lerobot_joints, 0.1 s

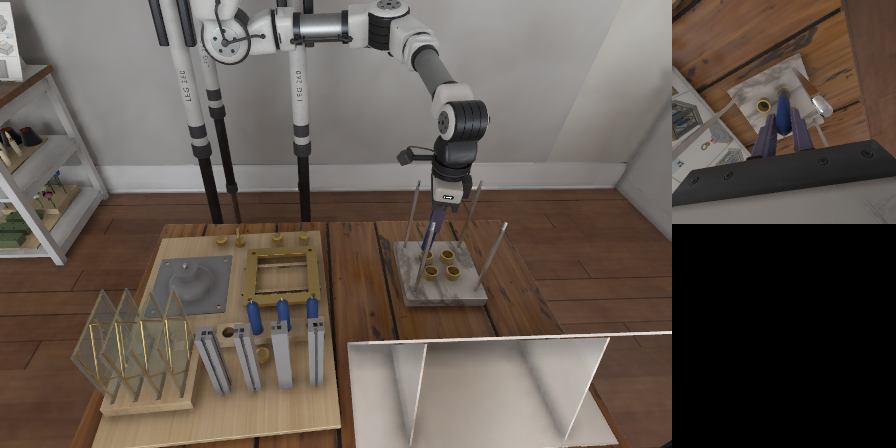R joints -91 96 100 86 84 80 110, 620 430 143, 0 1 -100, -97 25 0, 20. Torso joints 672. Base. Camera 1172 167 646, -74 8 -67, 8 100 3
{"j1.pos": -90.9, "j2.pos": 95.8, "j3.pos": 100.1, "j4.pos": 86.4, "j5.pos": 83.8, "j6.pos": 80.3, "j7.pos": 110.1, "grip.pos": 18, "t1.pos": 672.4, "forward.pos": 0.0, "left.pos": 0.0, "turn_left.pos": 0.0}

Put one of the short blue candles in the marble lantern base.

{"j1.pos": -91.3, "j2.pos": 95.7, "j3.pos": 100.9, "j4.pos": 88.1, "j5.pos": 86.1, "j6.pos": 78.3, "j7.pos": 108.6, "grip.pos": 0, "t1.pos": 672.4, "forward.pos": 0.0, "left.pos": 0.1, "turn_left.pos": 0.0}
